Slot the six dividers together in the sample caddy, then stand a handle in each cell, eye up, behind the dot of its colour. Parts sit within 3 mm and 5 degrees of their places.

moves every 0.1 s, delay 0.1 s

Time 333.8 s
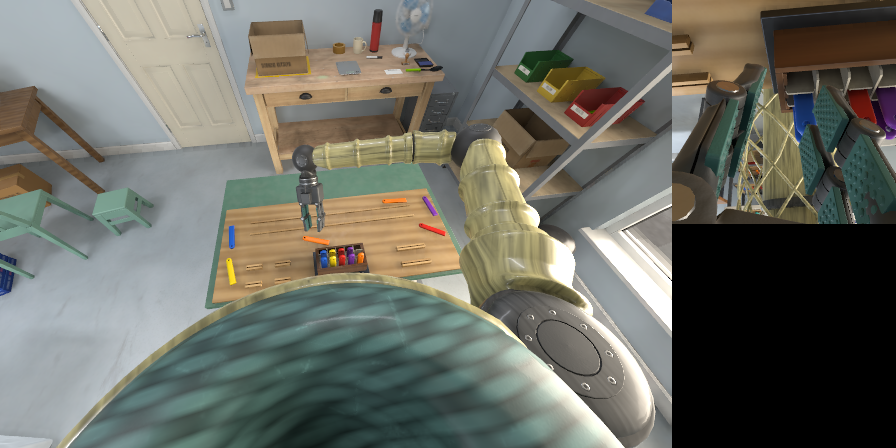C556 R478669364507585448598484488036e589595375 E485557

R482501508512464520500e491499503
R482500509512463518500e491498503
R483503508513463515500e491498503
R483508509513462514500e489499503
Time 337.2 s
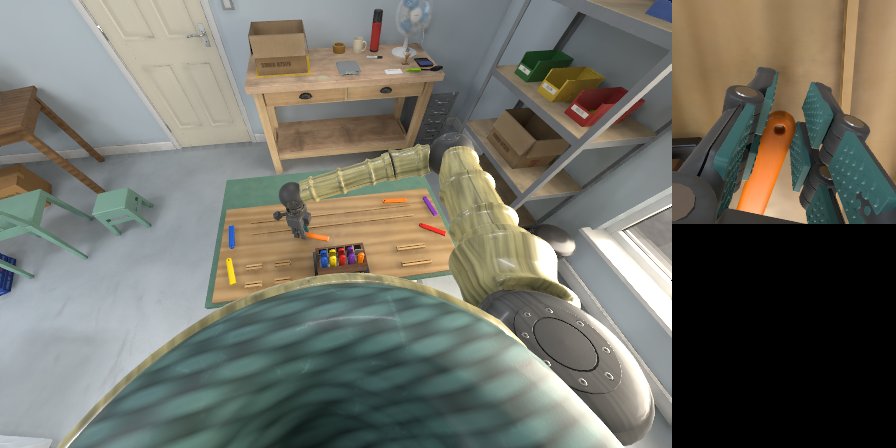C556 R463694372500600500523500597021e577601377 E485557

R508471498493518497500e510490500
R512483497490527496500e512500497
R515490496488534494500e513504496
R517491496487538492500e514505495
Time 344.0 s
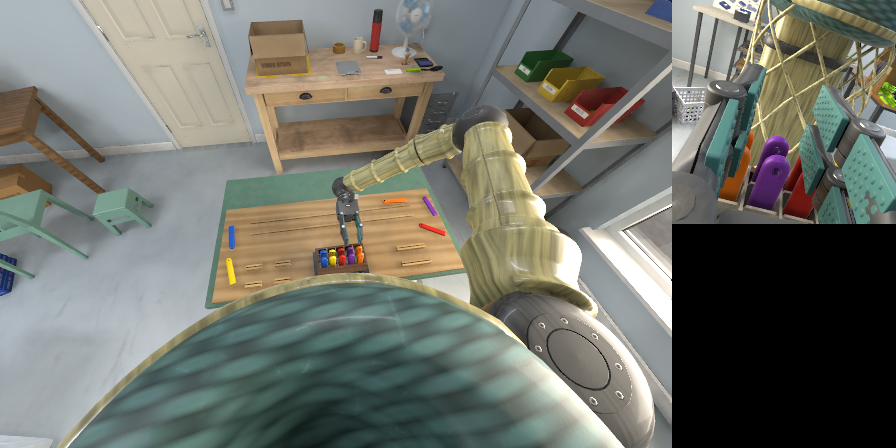C556 R511668348514502401401496486036e587584377 E485557

R443511503514500503500e461499509
R442511504518500503500e462491508
R440512505522500504500e462486507
R440513505523500505500e460483506
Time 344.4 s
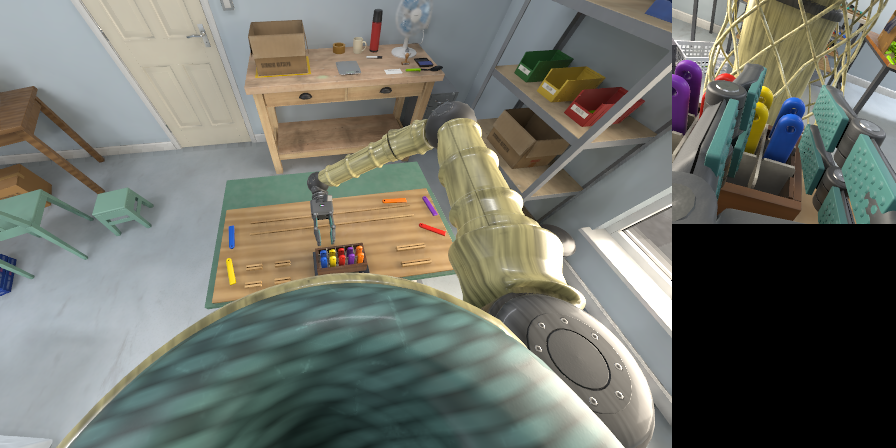C556 R486673350514524404401495484036e570584381 E485557

R440512505524500505500e459481505
R440512505525500505500e459481503
R441512505524500505500
R440511506524500505500
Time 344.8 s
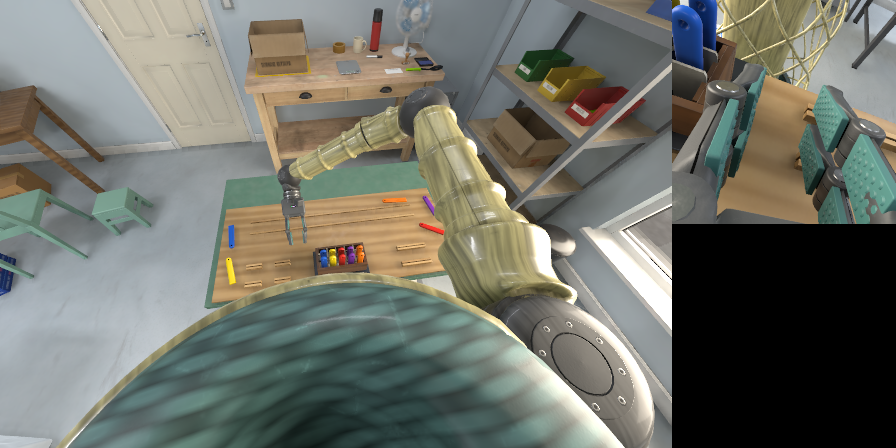C556 R460678352512556418402494481036e552577383 E485557

R440513505525500505500
R440512506525500505500e451479494
R441512506524499505500e450482491
R441511506524499505500e445478487
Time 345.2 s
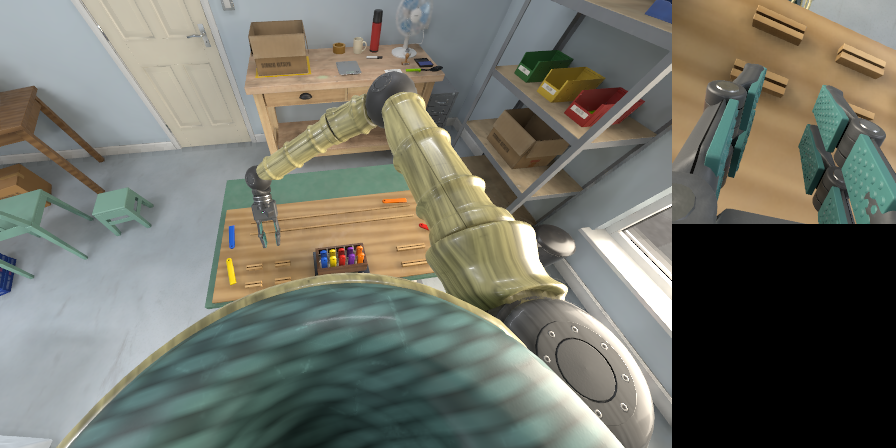C556 R435684355509581442402495478036e530568382 E485557

R441511507525499505500e440474482
R440511506525499505500e436476477
R441511506524499504500e435479472
R447509506522499504500e437481469
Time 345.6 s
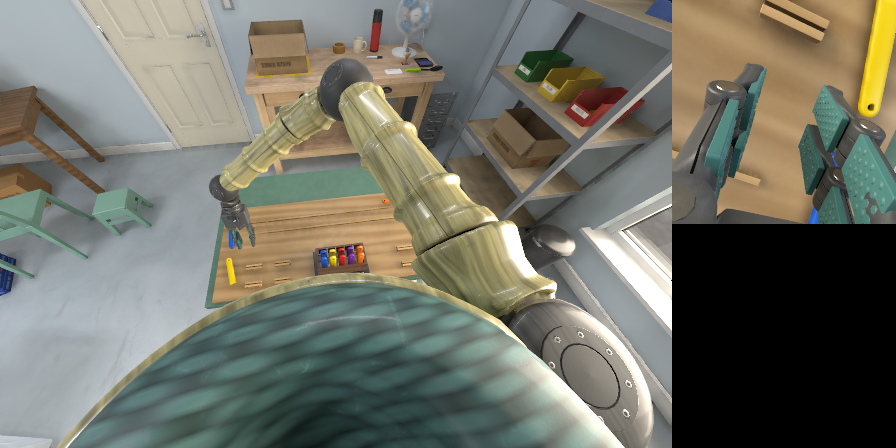C556 R409689358504596474403497475036e504559374 E485557

R455507506519499504500e447484470
R468505504514499503500e461490476
R481503503509500502500e476493484
R492501503505500501500e489496492
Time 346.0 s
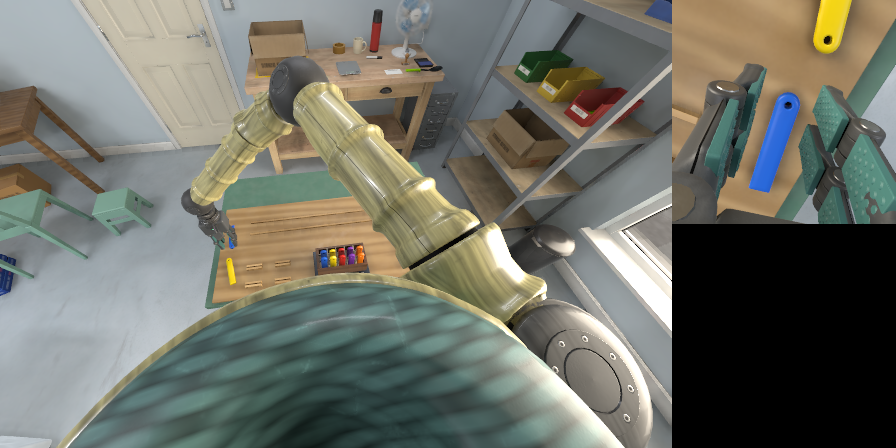C556 R392692360501600497404500473036e481554362 E485557

R498500502
hold
hold
R500505499
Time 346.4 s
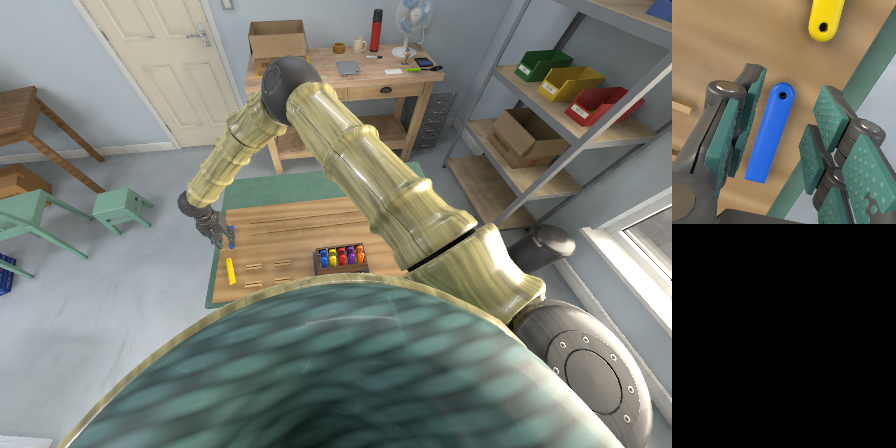C556 R390692360500600500404500473036e478553360 E485557

R500511499500501500500
R499520499e499519502
R499526499e504530506
R500525499e504528505
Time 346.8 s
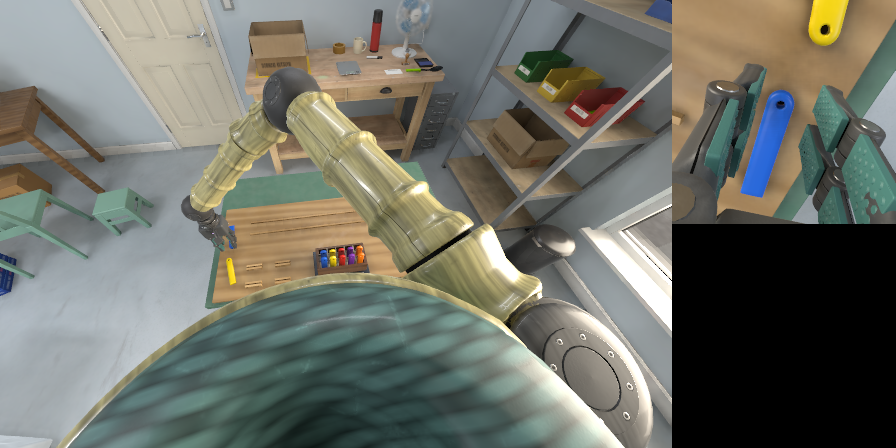C556 R390699360500600500403500474036e477558360 E485557

R500519500e502519502
R500510500e498508499
R500504499e499502499
R500501500500500500464
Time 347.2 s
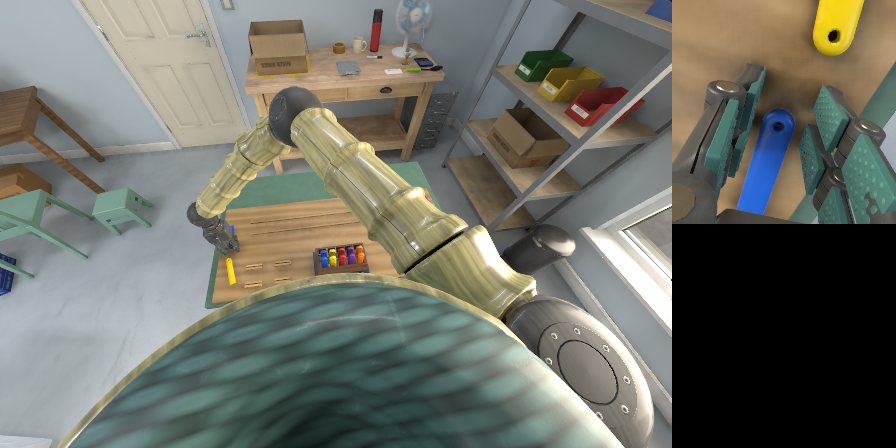C556 R390705360500600500403500474036e478566361 E485557

hold
hold
hold
hold
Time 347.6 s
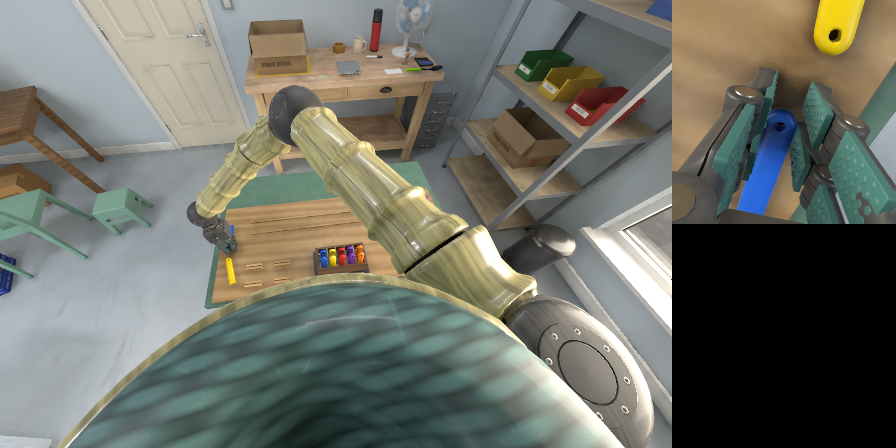C556 R390705360500600500403500474021e478566361 E485557

hold
R500494500
R501487500
R504475500499500500500
R509468499496501500500e518480510
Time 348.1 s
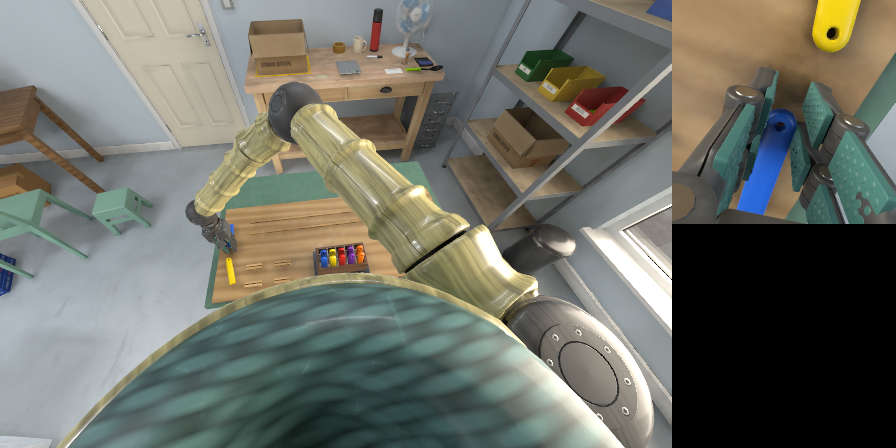C556 R390702360500600500403500474021e478563361 E485557

R520469500490501499500e533489519
R531475501485501498500e544502525
R543479502479502496500e557513529
R551480501475502496500e563521529
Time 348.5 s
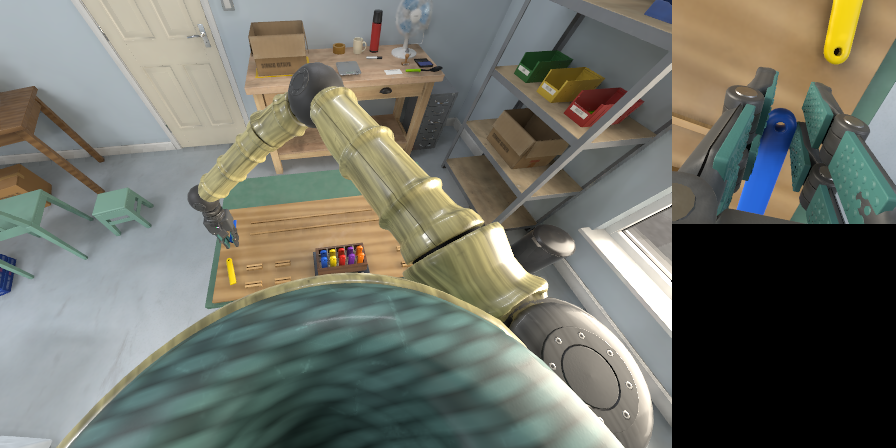C556 R398690360501599487403498476021e491559369 E485557

R555479501473502496500e564522525
R557478501472502495500e560524520
R557478501472501494500e557526515
R555479501472501494500
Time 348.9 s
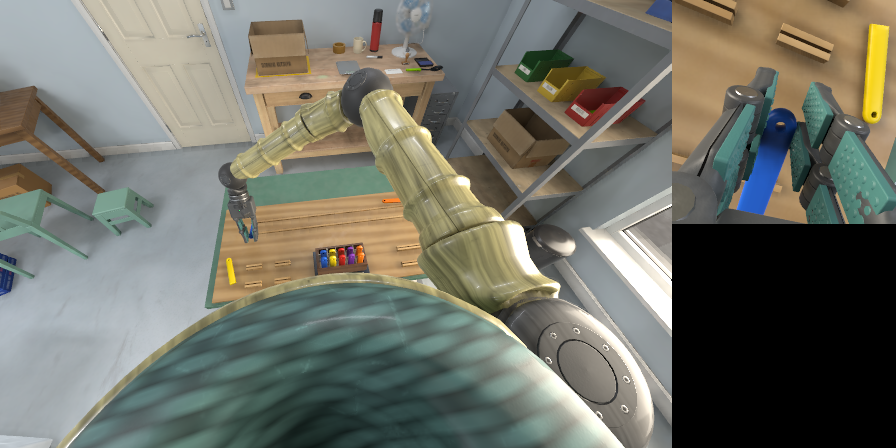C556 R421682360506587451402496480021e518567379 E485557

R556480500472501494500
R556477502472501494500e546521504
R556477501473501494500e542524503
R556478501472501494500e539522501
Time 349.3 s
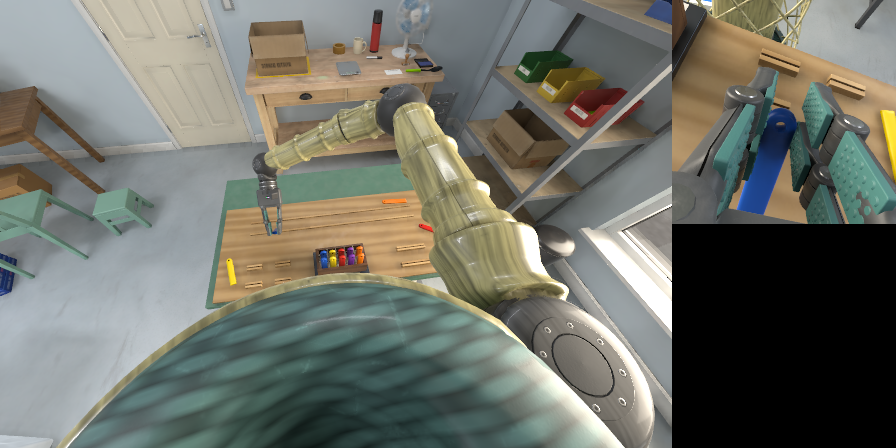C556 R445672360510561421401496484021e540576383 E485557

R556477502472500494500e537518499
R555477503473500494500e534517498
R550480502475500494500e531517497
R543483502479500495500e526515497
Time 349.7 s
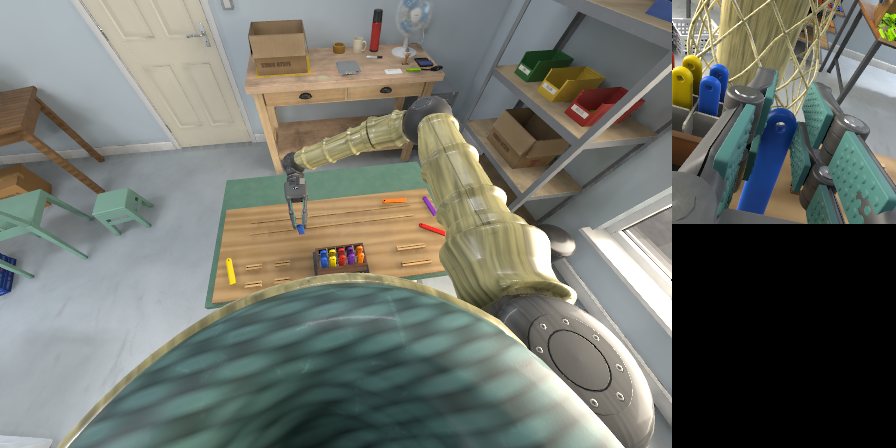C556 R469661361513525404401498486021e557582382 E485557

R531489502485499496500e518510497
R518493501490499497500
R507497500
R502499499498500500500
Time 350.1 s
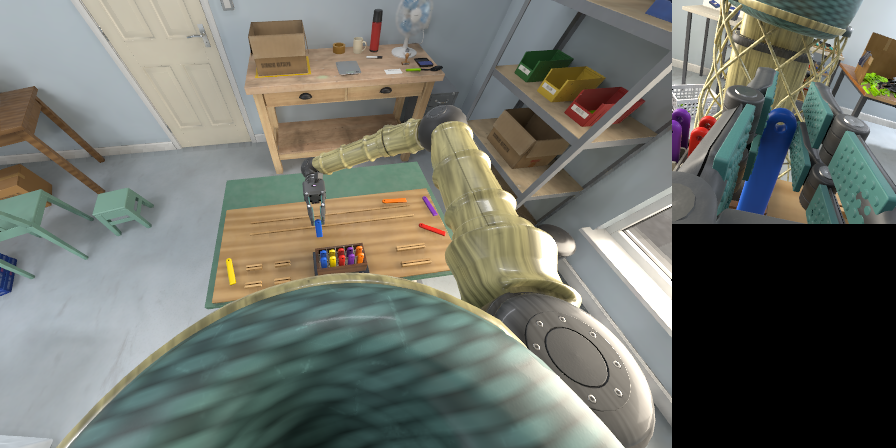C556 R483656362513501401401500487021e566587381 E485557

hold
R500500500
hold
hold
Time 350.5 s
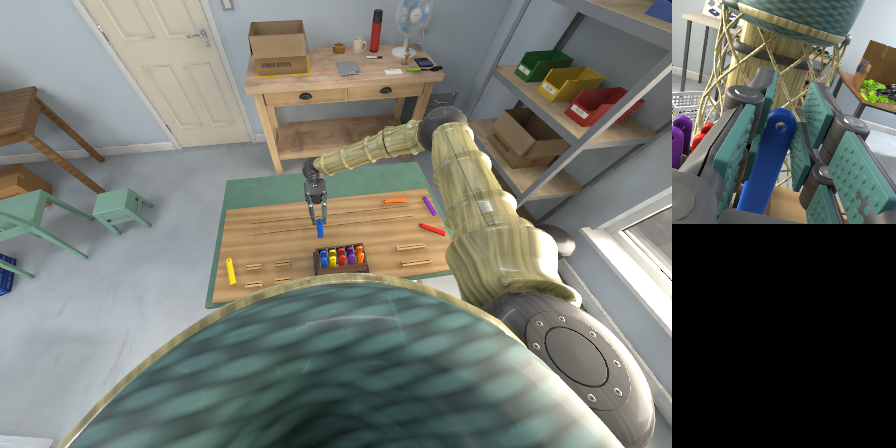C556 R484656362513500401401500487021e566587381 E485557

hold
R499500500
hold
hold
hold
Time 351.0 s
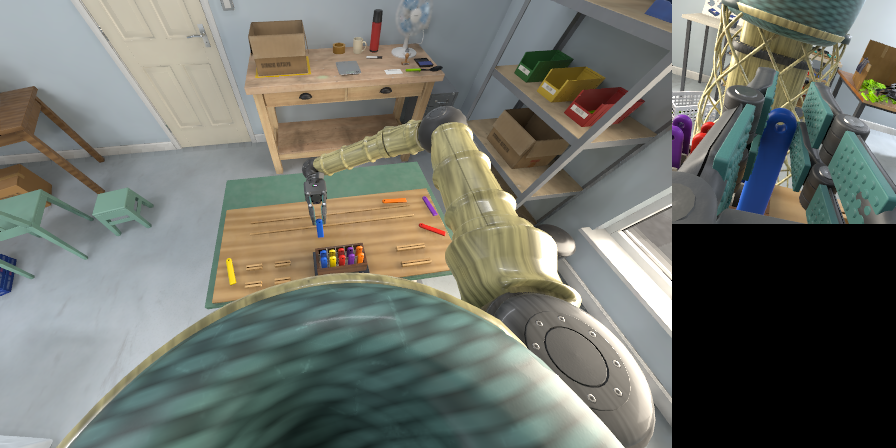C556 R484656362513500401401500487021e566587381 E485557

R501499493
R502500486
R503501478
R504502473e512501498
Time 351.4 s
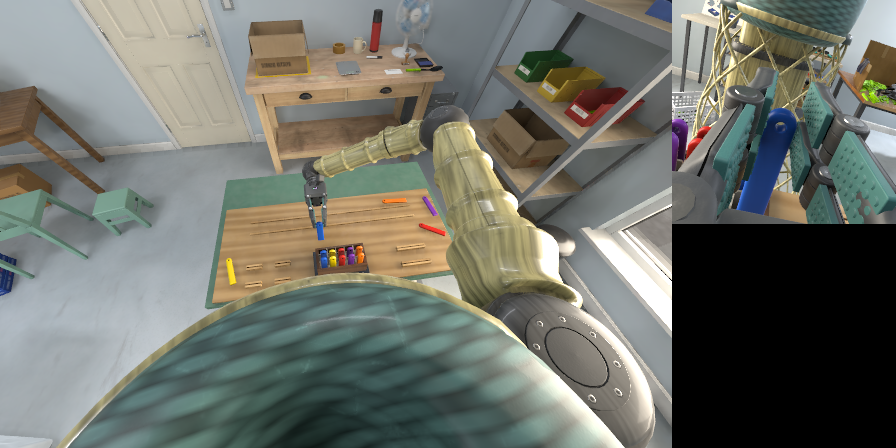C556 R484656358513500401401500487021e567587381 E485557

R503509477501500499500
R501518486
R500527494500500500500
R499533498e492522498
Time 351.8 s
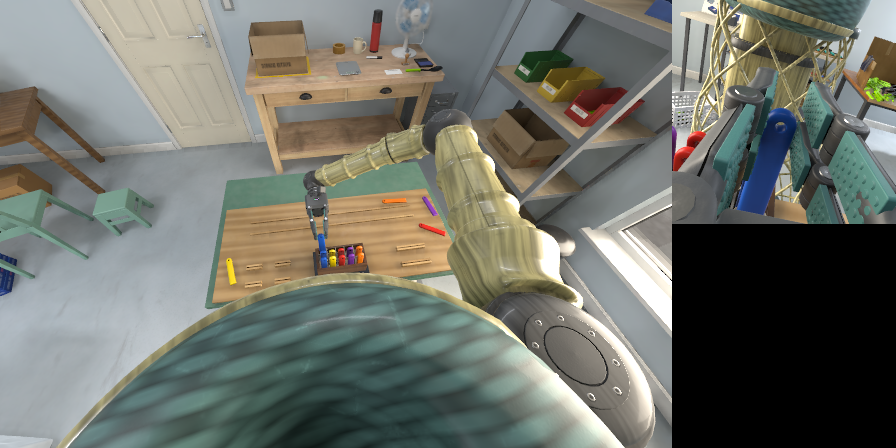C556 R485662350514500401401501486021e570588381 E485557

R499532500e490522498
R500528499e491518498
R500521499e494514498
R500516499
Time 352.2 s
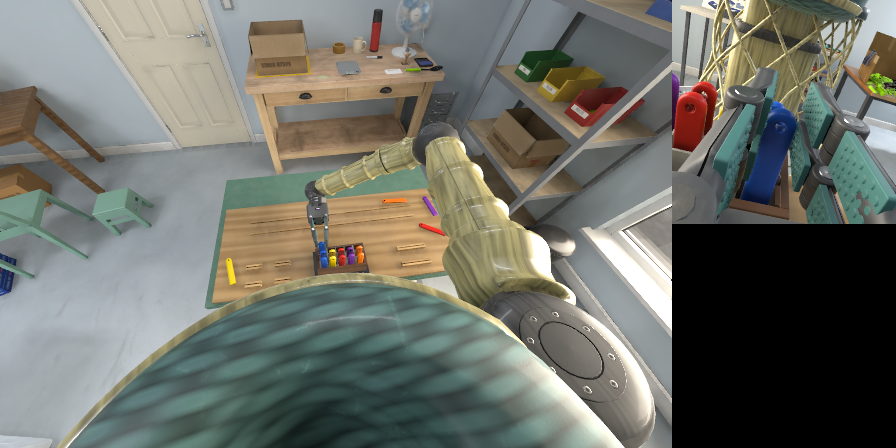C556 R485675349514500401401501486021e566597380 E485557

R500509500
hold
R499500500
hold
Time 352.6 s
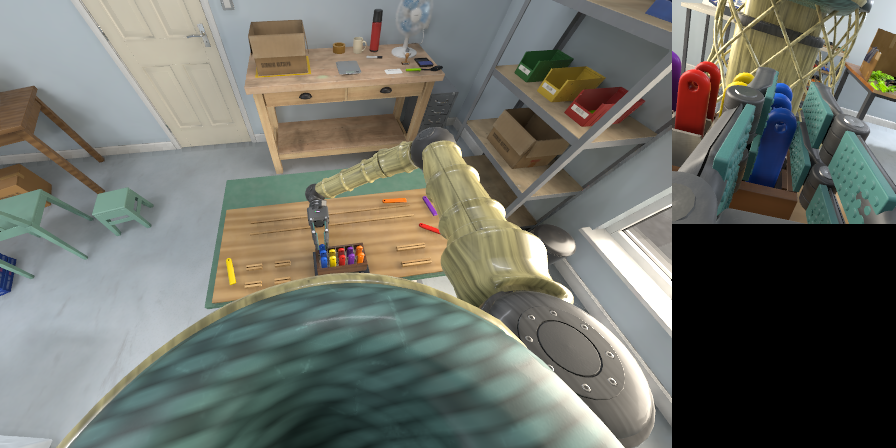C556 R486678349514500401401501486021e564600379 E485557

R500500500
hold
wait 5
R501500500500500500510
R501500500500500500505
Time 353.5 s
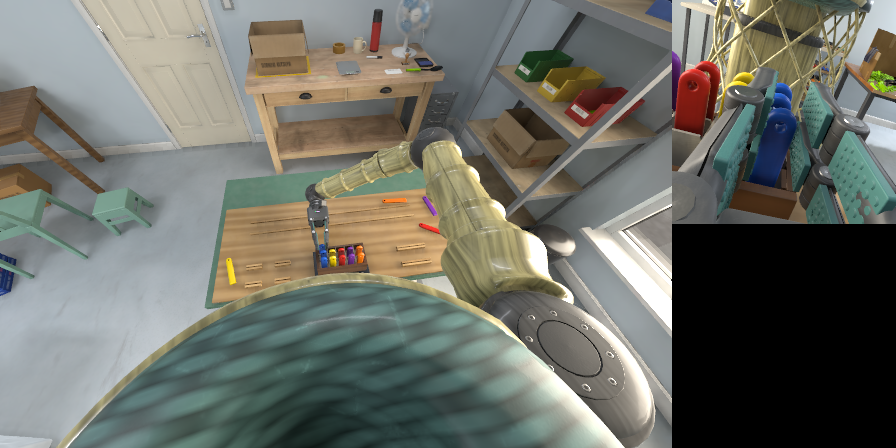C556 R485678349514500401401500486021e564600379 E485557

hold
hold
hold
hold
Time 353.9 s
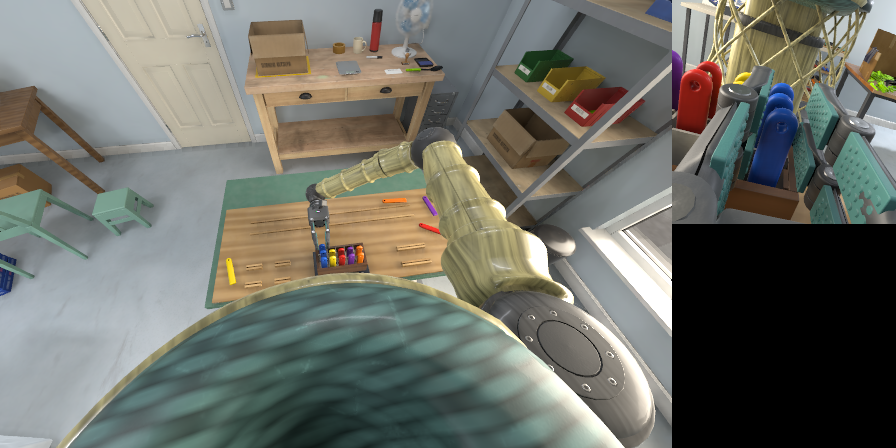C556 R486678350514500401401500486026e565600379 E485557

hold
hold
R499493499
R499486499
R500478500
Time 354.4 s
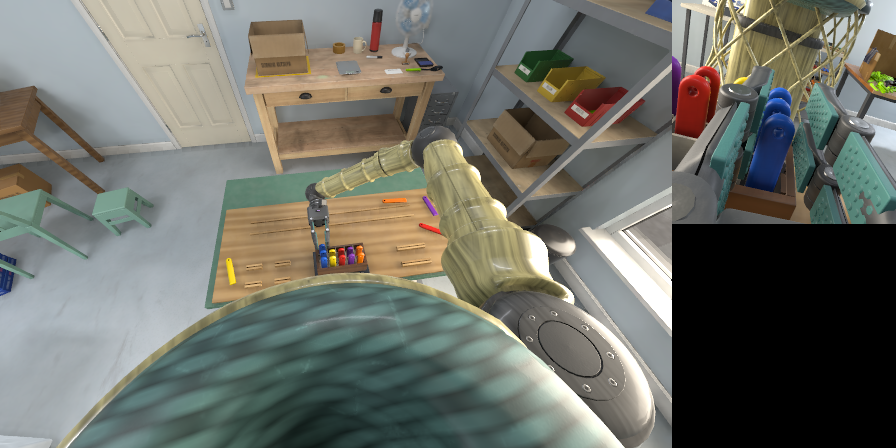C556 R486676349514500401401500486026e565599379 E485557

R500474500500500501510e508485502
R495481500502500505500e506491501
R489492499503500511500e502499500
R480501499506498520500e495504500
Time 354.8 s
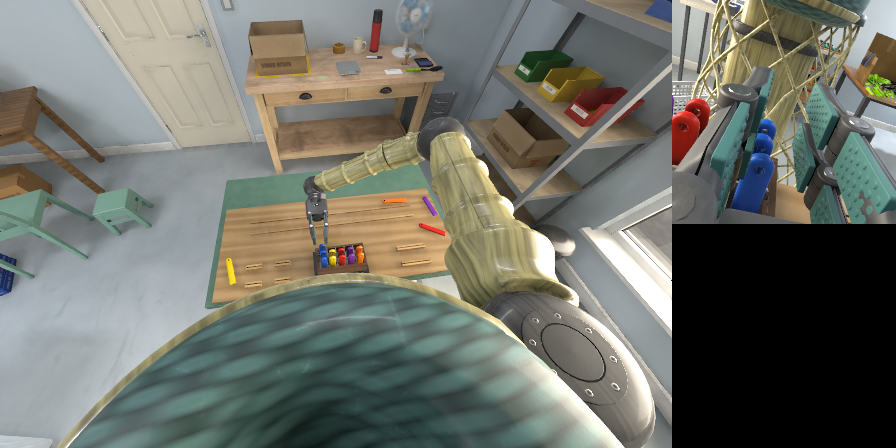C556 R484668349513503401401495486026e568593380 E485557

R472507498509497529500e493510499
R465510498511495536500
R462510498512492540500
R460510498512489541500e483510500
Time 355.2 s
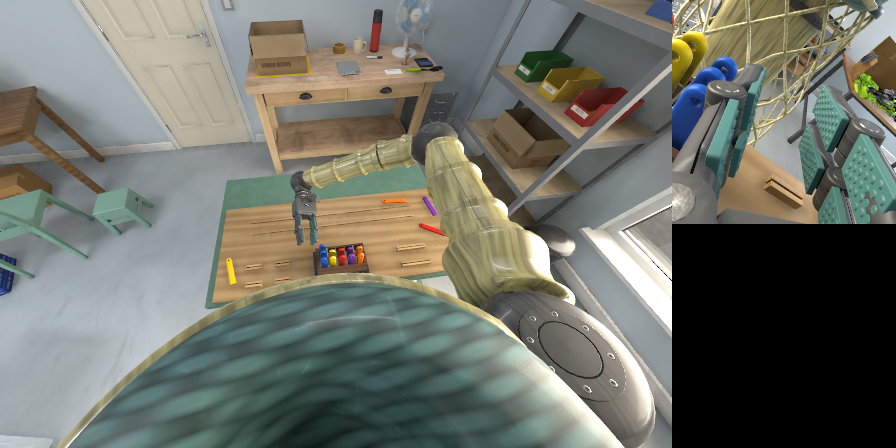C556 R471671349514523404415454476036e565597380 E485557

R460511498513487540500e485512499
R460511498513484539500e482510499
R461510498513481538500e480508499
R460511498514479537500e478507499
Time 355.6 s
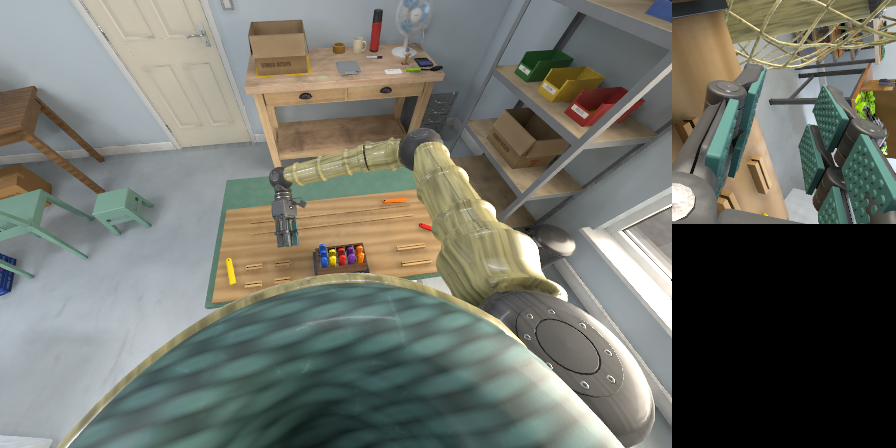C556 R454675349513549414463422450036e557601380 E485557

R460511498514477535500e478505499
R460510498514474533500e474503499
R460511499515472532500e473501499
R460511499515470530500e472501498
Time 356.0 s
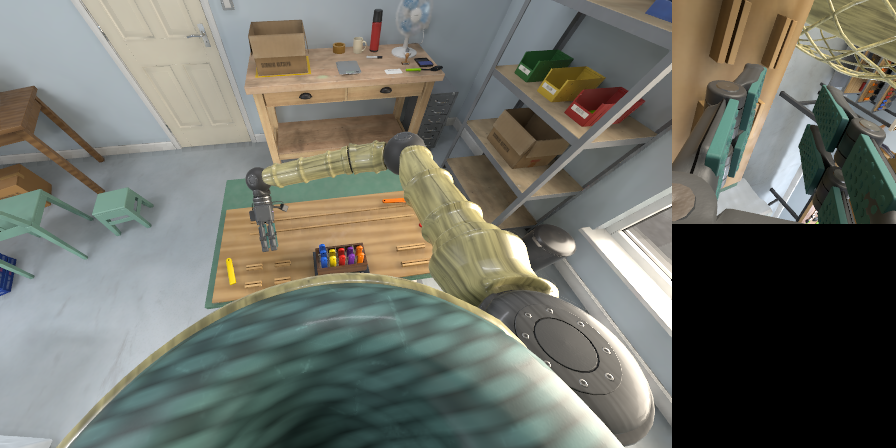C556 R437680348511571431526431433036e546604379 E485557

R461510499515469527500e471501497
R460510499516467525500e468497497
R460511499516465522500e466495496
R460511498516463520500e464494495
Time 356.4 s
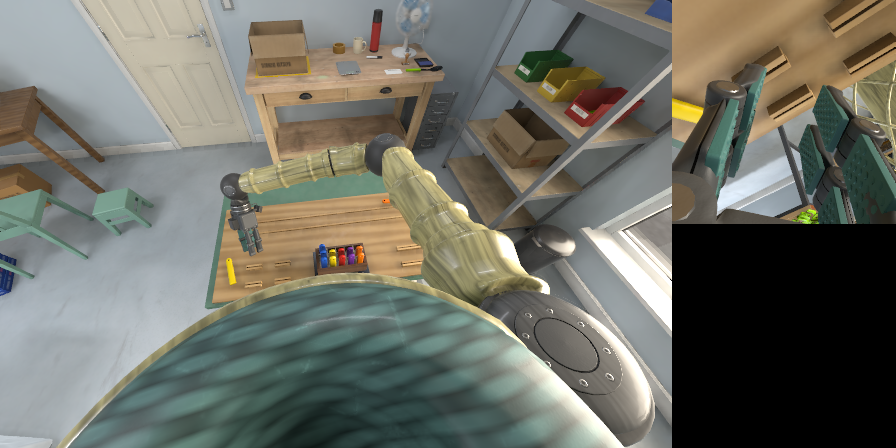C556 R419685348507588453578466447036e532604378 E485557

R460511499517463518500e462493494
R461510500518462515500e461491493
R462509500518462512500e461488492
R465509499516464508500e463487491
